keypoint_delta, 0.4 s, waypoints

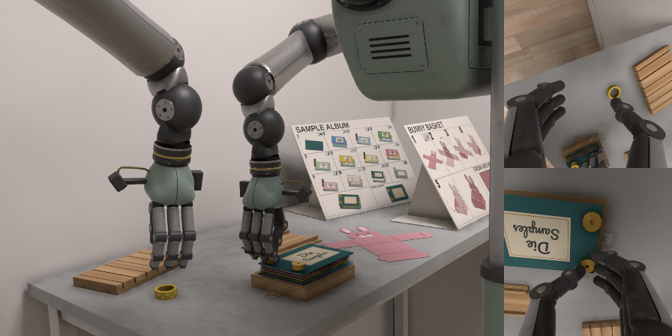R 20 304 1020, 0 100 0, -55 1 -83, 11, tips 0 -13 142, 23 14 146, 0 17 147, -23 14 146. L -158 250 882, -18 98 13, -39 -19 90, 69, tips 0 44 145, 23 -43 147, 0 -43 147, -23 -43 147. Base. Camera 376, -1 14 99, 100 4 0

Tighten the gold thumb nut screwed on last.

R502504499519499475482499521t500496502i500500500m500499500r500500500 L500500500499499504502501496t500500500i500500500m500500500r500500500 B500500500
